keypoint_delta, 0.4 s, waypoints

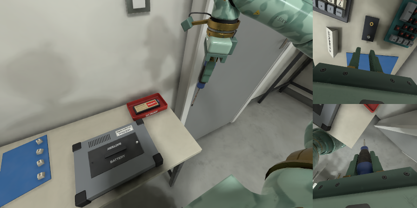R 156 230 344, -1 100 1, 22 0 98, 29. L -566 433 59, 1 100 1, -45 0 89, 24. Base. Camera 505, 0 73 68, 100 0 0

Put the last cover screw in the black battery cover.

R500500500506499528494500472 L477507493499499500499499500 B500500500
